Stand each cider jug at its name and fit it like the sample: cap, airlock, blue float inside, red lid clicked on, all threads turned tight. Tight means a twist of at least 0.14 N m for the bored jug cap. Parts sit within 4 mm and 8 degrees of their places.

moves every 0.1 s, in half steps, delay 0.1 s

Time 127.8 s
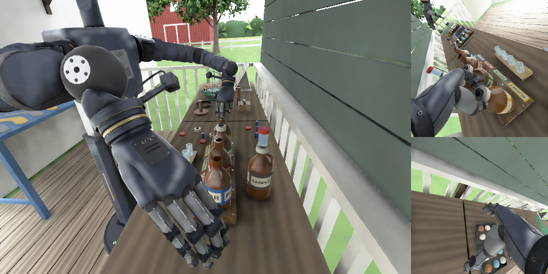C529 R487559297500600500576500435096t515474615i521620615m504620616r487621613l472616593e387512319 L514588463500600500533500595033t514477624i525429625m506428625r490457556l478458551e487530553

L499504501500574500500
L499504501500586500500
L499504501500590500500
L499504501501592501500
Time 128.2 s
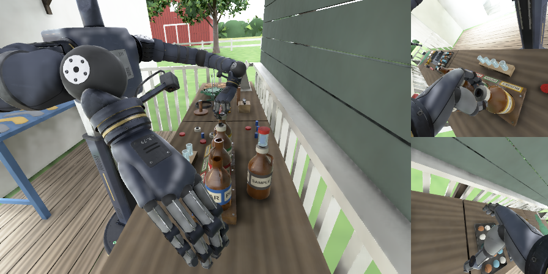C529 R487559297500600500576500435096t515474615i521620615m504620616r487621613l472616593e387511319 L514588463500600500575500566033t514477624i525429625m506429625r490457556l478458551e493532542

L500504503503594500500
L501506501501594499500
L501506501501592499500
L503506503501592499500t497463485i497521494m500517493
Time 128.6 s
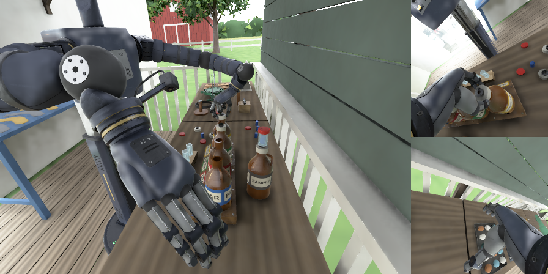C529 R487559297500600500576500435096t515474615i521620615m504620616r487621613l472616593e387512319 L514588463500600500600500502033t520477624i524428625m506430625r490457556l478458551e499534526

L504506504503582500500
L501500501500464500500t487463485i498522494m501514495
Lt484464486
hold
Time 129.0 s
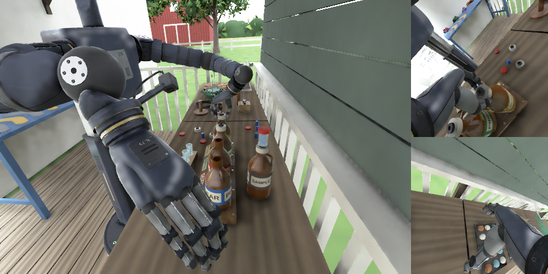C529 R487559297500600500576500435096t515474615i521620615m504620616r487621613l472616593e387512319 L513588462500600500596500473032t522477624i523427625m506430625r490457556l478458551e500534520

Lt497464486i498521494m500519493
hold
Lt502464487i498519495m500519493e503490500
hold
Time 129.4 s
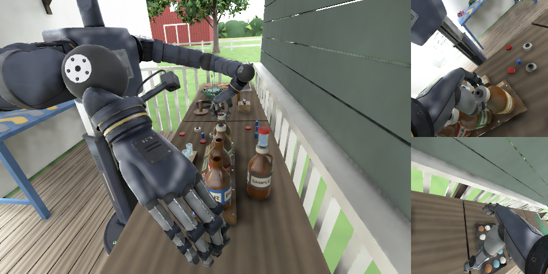C529 R487559297500600500576500435096t515474615i521620615m504620616r487621613l472616593e387512319 L514588463500600500599500484033t510477624i525430625m507428626r490457556l478458551e500535522

Lt502481495i498509498m499510497
Lt500499500i499500500m499500500
Lt500501500i500498500m500498500
Lt500501500i500496500m500497500
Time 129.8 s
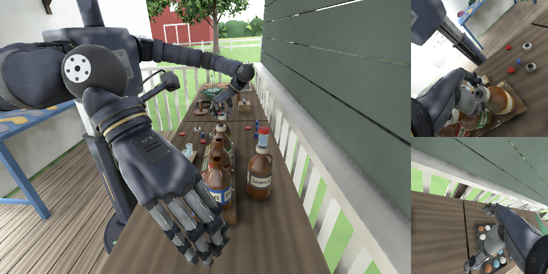C529 R487559298500600500576500435096t515474615i521620615m504620616r487621613l472616593e387512319 L514588463500600500599500483035t510479624i525430625m506429626r490457556l478458551e500533522

Lt500502499i500496500m500496500
Lt501507499i500492500m500493500r500501502l500501501
Lt503506500i499495500m500496500r500503503l501503503
Lt504503501r500502506l500501504
